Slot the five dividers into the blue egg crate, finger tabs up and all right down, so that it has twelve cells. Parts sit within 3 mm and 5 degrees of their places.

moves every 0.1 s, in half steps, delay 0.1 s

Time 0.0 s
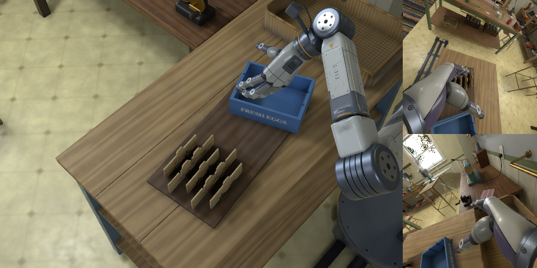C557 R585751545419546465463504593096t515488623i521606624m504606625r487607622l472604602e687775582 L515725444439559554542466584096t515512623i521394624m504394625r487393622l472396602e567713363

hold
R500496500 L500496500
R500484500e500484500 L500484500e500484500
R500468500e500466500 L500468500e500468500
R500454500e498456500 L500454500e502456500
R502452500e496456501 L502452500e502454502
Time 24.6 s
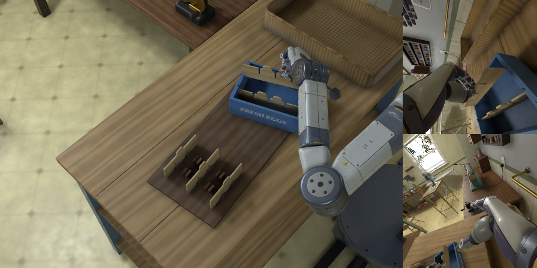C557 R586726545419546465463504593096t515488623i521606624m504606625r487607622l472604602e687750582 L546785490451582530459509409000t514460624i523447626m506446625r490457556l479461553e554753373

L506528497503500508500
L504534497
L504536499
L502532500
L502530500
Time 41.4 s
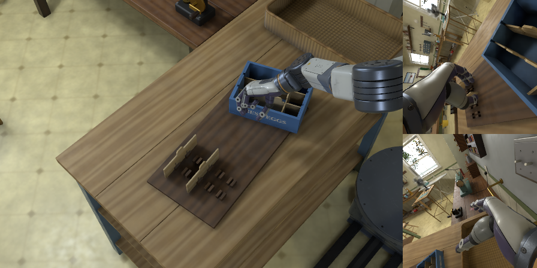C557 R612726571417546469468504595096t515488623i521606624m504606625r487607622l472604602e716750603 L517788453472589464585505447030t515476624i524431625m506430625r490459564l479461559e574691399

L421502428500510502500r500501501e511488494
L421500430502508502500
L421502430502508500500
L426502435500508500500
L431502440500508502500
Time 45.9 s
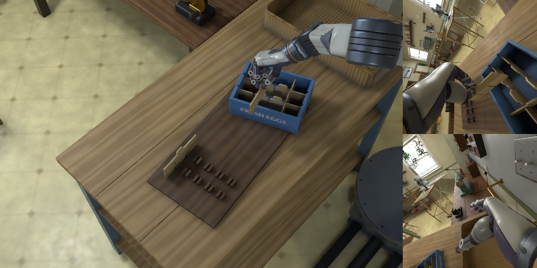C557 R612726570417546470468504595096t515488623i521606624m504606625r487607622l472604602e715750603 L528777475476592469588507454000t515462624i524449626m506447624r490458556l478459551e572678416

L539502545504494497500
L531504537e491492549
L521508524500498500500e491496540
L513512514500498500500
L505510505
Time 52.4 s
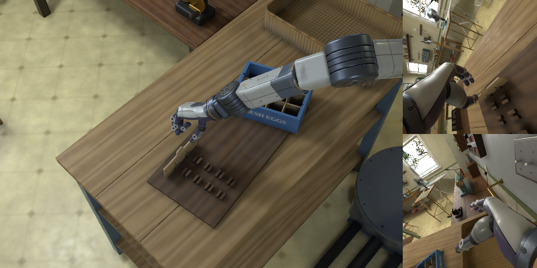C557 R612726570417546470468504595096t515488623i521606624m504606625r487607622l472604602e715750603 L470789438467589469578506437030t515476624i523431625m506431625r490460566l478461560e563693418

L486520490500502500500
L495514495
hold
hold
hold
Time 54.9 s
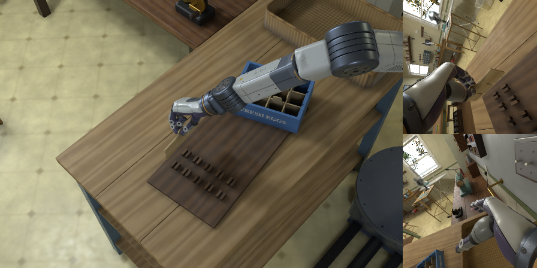C557 R612726570417546469468504595096t515488623i521606624m504606625r487607622l472604602e716750603 L470781440466589469577507437000t515459624i524445625m506445625r490460563l479461556e565686422

L579496574504490497500r500500497l501499498e519472494
L579500574504490497500
L580500576504490497500r500499497l500499498
L579498574504490497500
L579498574504490497500e503480528
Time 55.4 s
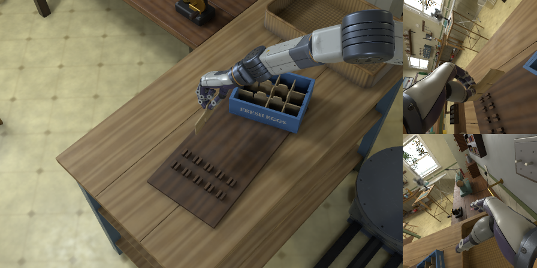C557 R612726570417546469468504595096t515488623i521606624m504606625r487607622l472604602e715750603 L491778459471590469583508444000t515459624i524445625m506445625r491460559l479459553e570679420

L579500572503490495500r499499499l500499498
L579500574503490495500e495496527
L575500571502490498500e489508518
L567500563502492498500r500498499e488510521
L560500556504494497500e485514517
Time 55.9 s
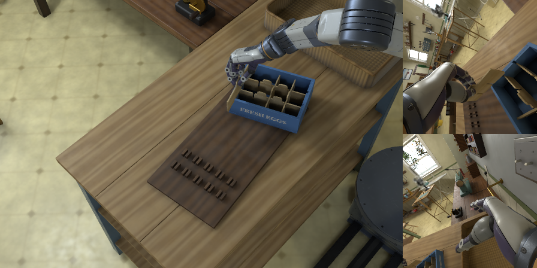C557 R612726571417546469468504595096t515488623i521606624m504606625r487607622l472604602e715750603 L512777479475592469588508453000t515459624i524445625m506445625r490459557l478458551e569677427

L550500547504494497500e488510521
L540504537502494498500e491504528
L527510525e492508522
L515512515e489514508
L505510505502500500500
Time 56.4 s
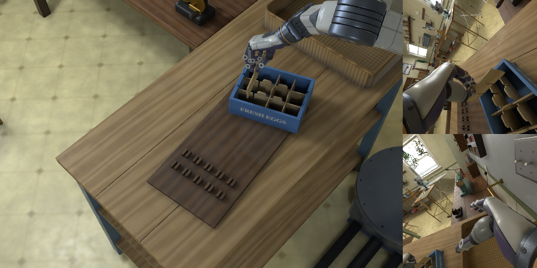C557 R612726571417546469468504595096t515488623i521606624m504606625r487607622l472604602e715750603 L525778490478593469590507457000t515459624i524445625m506445625r490457556l478458551e566679433

L500504500
hold
hold
Lt501488496i498507498m500507497l501501502
hold
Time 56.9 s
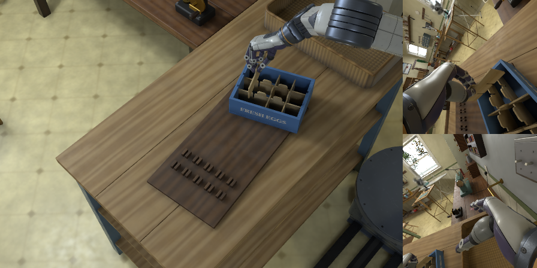C557 R612726570417546469468504595096t515488623i521606624m504606625r487607622l472604602e716750603 L525779491478593470590507458000t515459624i524445625m506445625r490457556l478458551e565681433

L500500500
Ll501501501
Lt501487495
Ll501501501
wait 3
L500504498504500497500
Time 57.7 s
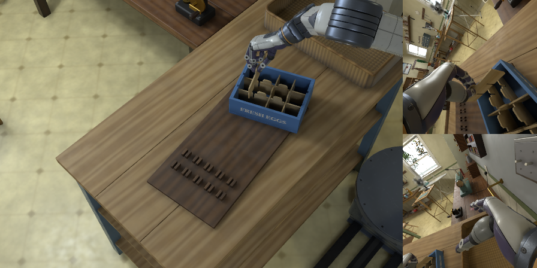C557 R612726570417546469468504595096t515488623i521606624m504606625r487607622l472604602e716750603 L525779491478593470590507458000t515460624i523445625m506446625r490457556l479460553e565681433

L502508498505502495500
L500510498
L500512500
L500518500502500500500
L500520500
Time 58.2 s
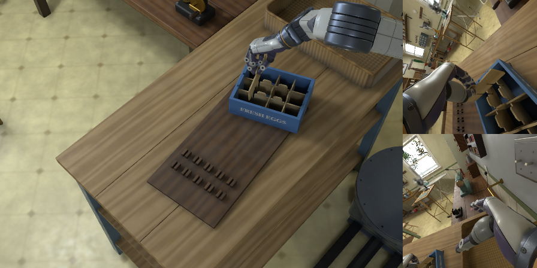C557 R612726570417546470468504595096t515488623i521606624m504606625r487607622l472604602e716750603 L526782491480594472590506457000t515460624i523445625m506446625r490457556l479460553e565682431

L499516496498500500500
L497510494496500503500
L500512500493500503500
L503518507487500505500
L504526509489500504500
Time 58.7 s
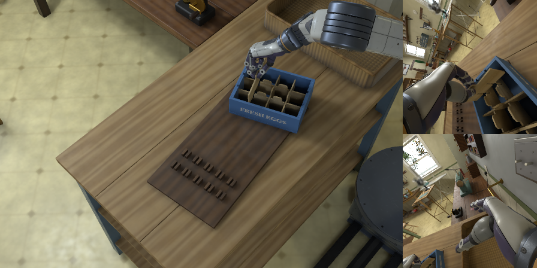C557 R612726570417546470468504595096t515488623i521606624m504606625r487607622l472604602e715750603 L526786491479593469590506457000t515460624i523445625m507445625r490457556l479460553e563684434

L504532509494500503500e485526527
L501534504e483538505
L500534500e484536501
L500530498500500500500
L500528500
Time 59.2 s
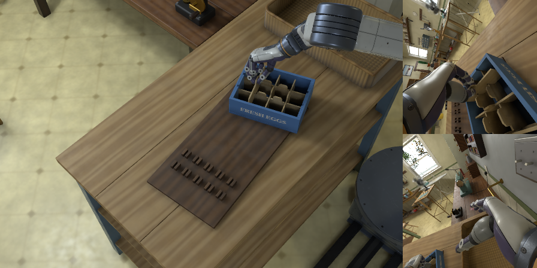C557 R612726570417546470468504595096t515488623i521606624m504606625r487607622l472604602e715750603 L526795492477591465590506456000t515460624i523445625m507445625r490457556l479460553e559691440

L502526502
L502524502
L500520500
L498516498
L500508500
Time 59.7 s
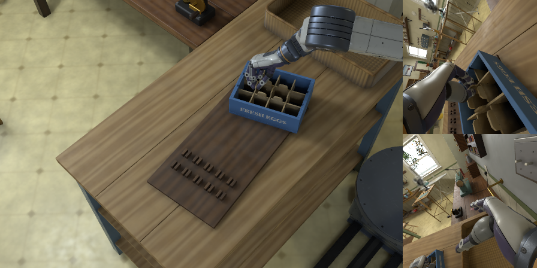C557 R612726570417546469468504595096t515488623i521606624m504606625r487607622l472604602e716750603 L526801492477591464590506456000t515460624i523445625m507445625r490457556l479460553e557695443

hold
hold
hold
L500500500t501490497i499505499m500505498l500501501
L500496500t500497499i500502499m500502499
L500478500t500501500i500499500m500499500l500499500
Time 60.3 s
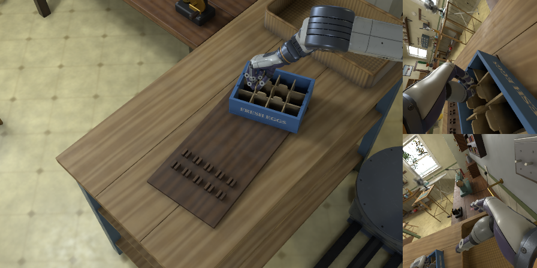C557 R612726570417546469468504595096t515488623i521606624m504606625r487607622l472604602e716750603 L526801492477591465590506456000t515460624i523445626m507445625r490457556l479461553e557696443

L498456498t500503500i500497500m500497500l500499500
L495430493t500504500i500495500m500495500
L490418480t500515500i500486500m500486500r500502503l501501502
L476426452t500513500i500488500r500501503l501501504e530464421
L461440426m500492500r500502506e534478402
